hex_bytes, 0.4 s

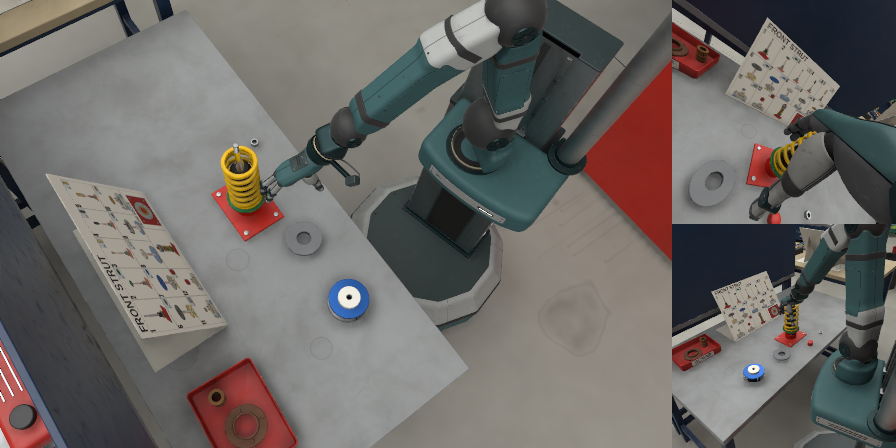R -29 1160 563, -1 100 0, -97 -1 -23, 96, tips 15 -13 123, 22 106 124, 4 106 125. Base. Camera 1372, 5 92 39, 100 -6 0

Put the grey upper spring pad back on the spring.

8CA6E7C448027F677A000800800800800800800800800800800800800
